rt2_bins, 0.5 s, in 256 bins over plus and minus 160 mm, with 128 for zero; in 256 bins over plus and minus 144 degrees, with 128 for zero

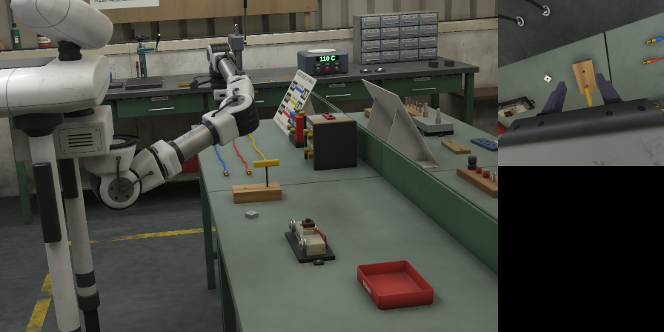R 541 465 237, 0 -1 -100, 5 100 -1, 58. Base. Camera 387 -1581 675, 11 96 -27, 99 -12 -5

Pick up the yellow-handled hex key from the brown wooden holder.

0 207 126 77 128 128 127 152 128 128 128
